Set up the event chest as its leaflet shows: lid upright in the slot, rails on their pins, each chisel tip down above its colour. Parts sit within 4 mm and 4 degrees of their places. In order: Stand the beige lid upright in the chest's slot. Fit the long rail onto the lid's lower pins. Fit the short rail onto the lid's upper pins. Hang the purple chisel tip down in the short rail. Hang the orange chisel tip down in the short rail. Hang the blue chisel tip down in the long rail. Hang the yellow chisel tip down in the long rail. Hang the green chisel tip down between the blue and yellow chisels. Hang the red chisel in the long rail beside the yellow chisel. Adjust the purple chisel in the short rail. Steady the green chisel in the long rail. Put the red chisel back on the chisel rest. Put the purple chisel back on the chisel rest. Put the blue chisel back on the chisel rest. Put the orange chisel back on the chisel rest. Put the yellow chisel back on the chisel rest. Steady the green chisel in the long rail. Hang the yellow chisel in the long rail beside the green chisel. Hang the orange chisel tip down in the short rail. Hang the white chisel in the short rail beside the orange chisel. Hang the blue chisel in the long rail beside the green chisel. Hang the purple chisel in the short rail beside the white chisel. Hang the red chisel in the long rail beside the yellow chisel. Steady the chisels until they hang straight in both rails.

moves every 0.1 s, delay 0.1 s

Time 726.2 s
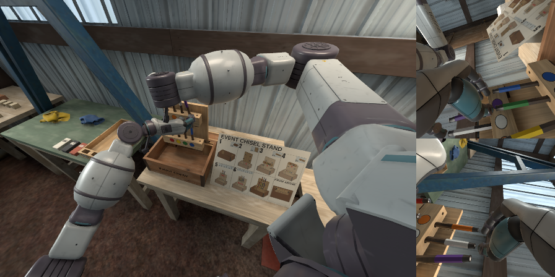C543 R462566405534540585411484543023t522536653i530580654m506579654e578534369 L473601390531526591405517528021t522463653i530421655m506421655e398630252 E468544

Rt499501500
hold
R501498500 L498498501
R503495499 L495495502
R507494497501498500500 L490494503500499499500i500499500m500499500
R510497494501496500500e516497495 L485497505499498499500
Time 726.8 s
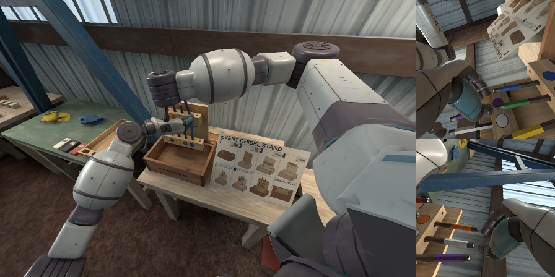C543 R463565405534540585411484543022t521537653i530580655m506579654e579534369 L473600391531526591405517528021t522463653i530421655m506421655e398630253 E468544

R513501493501495500500e521498494 L481500507499498499500t500501500
R515501492501495499500 L478499509500497498500
R517502492501495499500 L476501509500497498500m500499500
R517501492501494500500 L475501509499497498500
R517501492501494500500 L475500509499497498500t500501500i500499500
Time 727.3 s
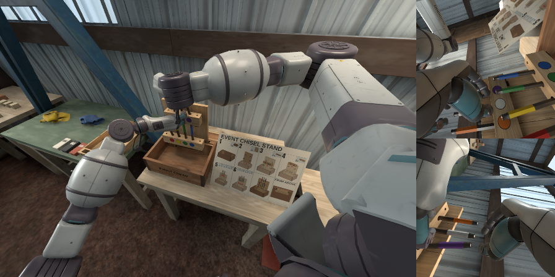C543 R469564401528538588408484536022t521537653i530580655m506579654e589534365 L463599394528526592405520524023t522464653i530420655m506420655e396629252 E468544

R517501492501495499500 L476500509499497498500t499500500
R515501493501495499500 L478502508t500501500
R512501494501496500500 L481500507500498499500
R509502496500497500500 L486501506500498499500m500499500
R505503497500498500500 L492502504
